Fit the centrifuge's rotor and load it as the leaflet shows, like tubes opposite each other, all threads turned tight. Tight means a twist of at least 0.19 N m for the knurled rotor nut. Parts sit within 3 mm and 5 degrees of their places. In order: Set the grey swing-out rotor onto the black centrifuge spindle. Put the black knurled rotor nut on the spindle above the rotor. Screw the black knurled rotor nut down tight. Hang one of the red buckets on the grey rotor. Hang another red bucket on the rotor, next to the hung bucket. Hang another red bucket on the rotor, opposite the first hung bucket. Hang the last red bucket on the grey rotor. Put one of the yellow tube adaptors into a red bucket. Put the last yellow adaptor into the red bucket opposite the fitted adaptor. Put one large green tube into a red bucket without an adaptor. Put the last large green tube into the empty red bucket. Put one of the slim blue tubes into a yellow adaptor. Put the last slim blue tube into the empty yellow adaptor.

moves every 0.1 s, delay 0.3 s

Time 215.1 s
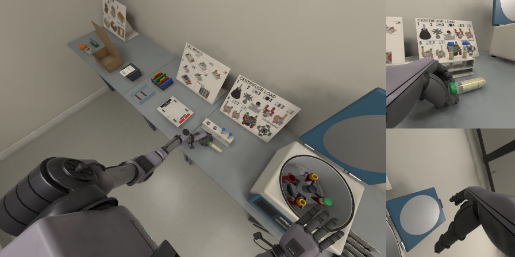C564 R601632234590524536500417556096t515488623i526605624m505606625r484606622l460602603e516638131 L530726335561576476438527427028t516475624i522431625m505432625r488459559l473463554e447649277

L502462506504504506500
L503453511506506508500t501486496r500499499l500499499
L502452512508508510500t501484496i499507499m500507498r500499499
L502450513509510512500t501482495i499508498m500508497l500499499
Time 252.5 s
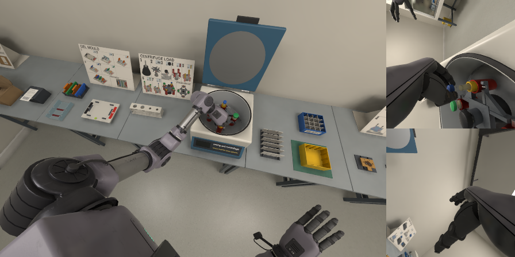C565 R599634229590524535500417556096t515488623i526605624m505606625r484606622l460602603e512639127 L544679347550579535447497584013t515467624i522439625m505439625r488457556l472460551e463641286

L500505500
L500502500
hold
Lt501482493m500511495
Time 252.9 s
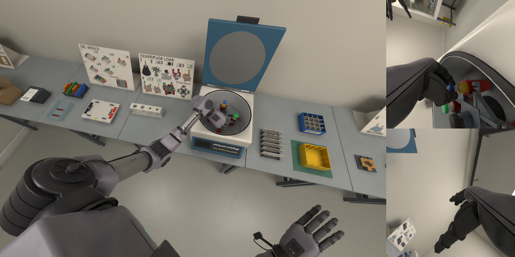C565 R599634229590524535501417556096t515488623i526605624m505606625r484606622l460602603e512639127 L544685347550579535446496584013t515467624i522439625m505439625r488457556l472460551e464641286

Lt500486495i500506498m500508496
Lt500495499i500502500m500503499
Lt501500500i500499500m500499500
Lt501500500
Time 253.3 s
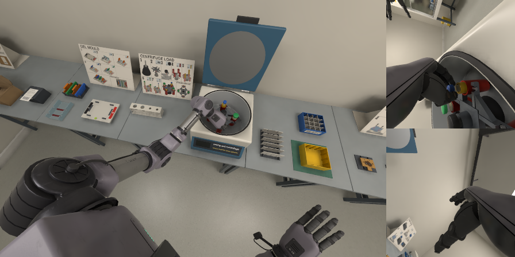C565 R599634229590524535500417556096t515488623i526605624m505606625r484606622l460602603e512639127 L544685347550579535446496584013t515467624i522439625m505439625r488457556l472460551e464641286

Lt501500500i500499500m500499500
Lt500501500i500499500m500499500
Lt500503500i500497500m500497500
Lt500504500i500495500m500496500
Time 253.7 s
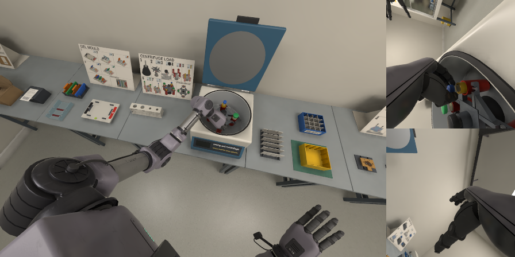C565 R599634229590524535500417556096t515488623i526605624m505606625r484606622l460602603e512639127 L544685347550579535446496584017t515469625i522437625m505437625r488457556l472460551e464641286

Lt500504500i500497500r500501502l500501501
Lr500501505l500501504
Lt500501500r500501505l500501505
Lr500501505l500501505
Lr500501505l500501504
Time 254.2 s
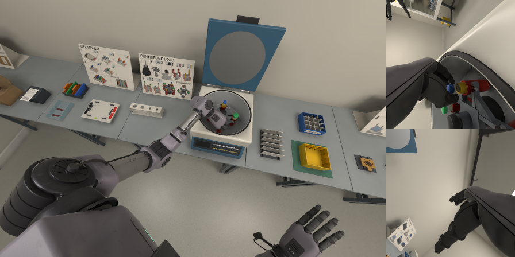C565 R599634229590524535500417556096t515488623i526605624m505606625r484606622l460602603e512639127 L544685347550579535446496584025t515473625i522433625m505433625r488457556l472460551e464641286

Lr500501504l500501504
Lr500501503
L500499500t500501500i500498500m500499500
L500492500
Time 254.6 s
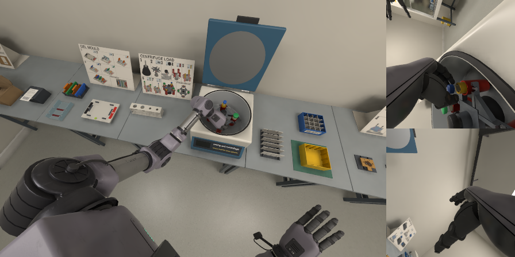C565 R599634229590524535500417556096t515488623i526605624m505606625r484606622l460602603e512639127 L544685347550579535446496584026t515474625i522433625m505433625r489459564l473462557e464641286

L499485500t500502500m500498500
L492478502t500505500i500496500m500495500
L482473504t500508500i501493500m500492500
L469475507t500510500i501490501m500490500
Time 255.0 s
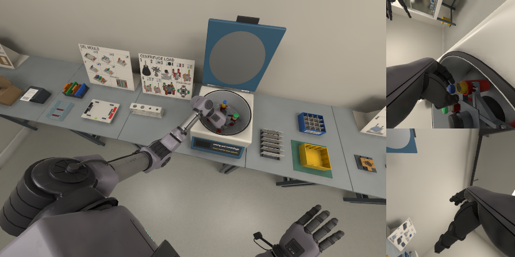C565 R599634229590524535500417556096t515488623i526605624m505606625r484606622l460602603e512639127 L544683347550579535446496584028t515475625i522431625m505432625r489460566l473462559e463641286

L459480510t500511500i501489501m500490500
L454483510t500511500i501489500m500490500
L454484510t500510500i501490500m500490500
L457484510
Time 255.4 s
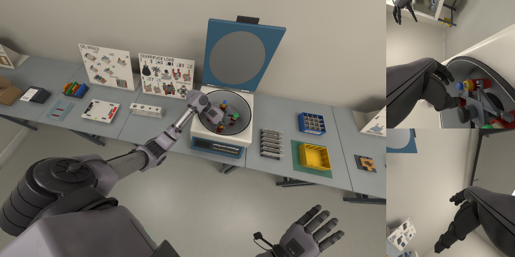C565 R599634229590524535500417556096t515488623i526605624m505606625r484606622l460602603e512639127 L534672349550579536446496584046t515484625i523422626m505422625r489460566l473462559e452642290

L461485509
L470489507
L479493505
L490496503
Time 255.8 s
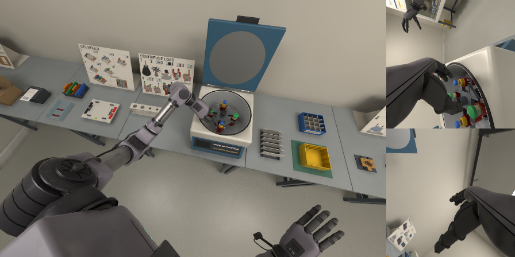C565 R599634229590524535500417556096t515488623i526605624m505606625r484606622l460602603e512639127 L515665353550579536446496584069t515495625i524411626m505411625r489460566l473462559e430639296

L497499501
hold
hold
hold
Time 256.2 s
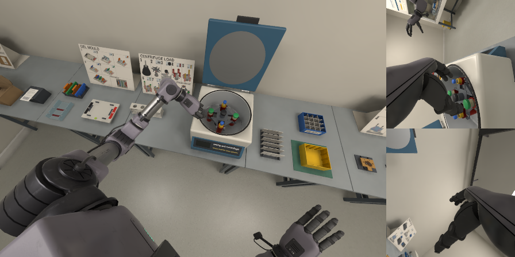C565 R599634229590524535501417556096t515488623i526605624m505606625r484606622l460602603e512639127 L507662355550579535446496584070t515495625i524411626m505411625r489460566l473462559e423636298

hold
hold
hold
hold
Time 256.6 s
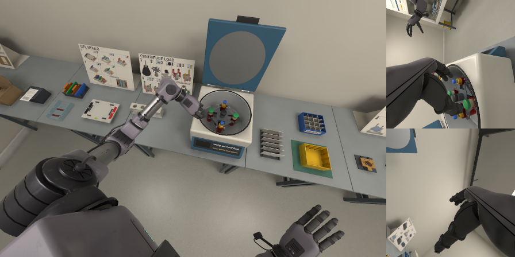C565 R599634229590524535501417556096t515488623i526605624m505606625r484606622l460602603e512639127 L507663355550579535446496584070t515495625i524411626m505411625r489460566l473462559e423636298

hold
hold
hold
hold
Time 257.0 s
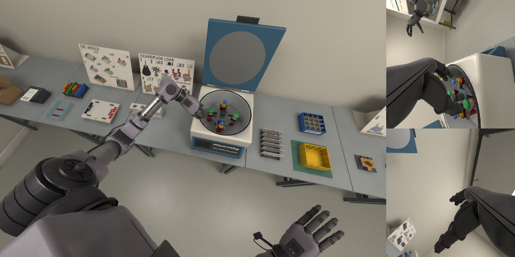C565 R599634229590524535501417556096t515488623i526605624m505606625r484606622l460602603e512639127 L507663355550579535446496584070t515495625i524411626m505411625r489460566l473462559e423636298

done
